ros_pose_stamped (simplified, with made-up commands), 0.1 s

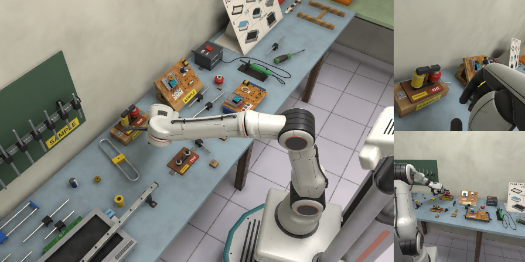R 675 -96 118, 25 -12 -96, 18 -97 17, 19, tips 24 38 154, 24 95 157, 9 61 105, -14 57 94, -30 56 84. Base. Camera 248 737 1257, 18 -60 -78, -96 -29 1
pose: {position: {x: 0.6750, y: -0.0957, z: 0.1179}, orientation: {x: 0.985, y: 0.102, z: 0.118, w: 0.073}}
gripper: {position: 0.0193}
thumb: {thumb_x: 0.0242, thumb_y: 0.0378, thumb_z: 0.1543}
index: {index_x: 0.0239, index_y: 0.0952, index_z: 0.1568}
middle: {middle_x: 0.0089, middle_y: 0.0614, middle_z: 0.1050}
ring: {ring_x: -0.0139, ring_y: 0.0570, ring_z: 0.0939}
little: {little_x: -0.0303, little_y: 0.0557, little_z: 0.0842}
base: {forward: 0.0000, left: 0.0000, turn_left: 0.000}

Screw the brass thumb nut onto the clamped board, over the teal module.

pose: {position: {x: 0.6930, y: -0.0708, z: 0.1099}, orientation: {x: 0.983, y: 0.133, z: 0.100, w: 0.070}}
gripper: {position: 0.0189}
thumb: {thumb_x: 0.0242, thumb_y: 0.0373, thumb_z: 0.1543}
index: {index_x: 0.0237, index_y: 0.0950, index_z: 0.1567}
middle: {middle_x: 0.0089, middle_y: 0.0616, middle_z: 0.1047}
ring: {ring_x: -0.0140, ring_y: 0.0570, ring_z: 0.0931}
little: {little_x: -0.0303, little_y: 0.0562, little_z: 0.0837}
